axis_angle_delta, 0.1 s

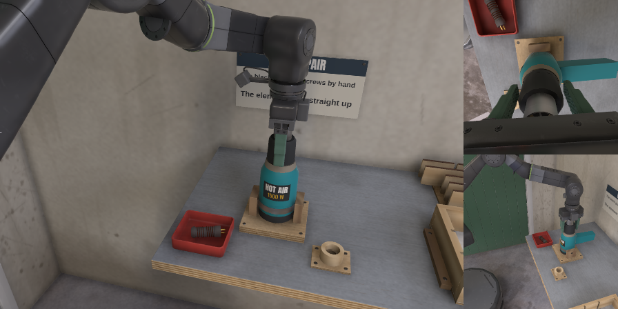R 549 -508 177, 0 0 -100, 94 -34 0, 68. Camera -99 -324 539, 87 -11 -49, -12 -99 1

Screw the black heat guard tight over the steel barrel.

position: 0.0 0.0 0.0; rotation: 0.00 0.00 1.00 29.0
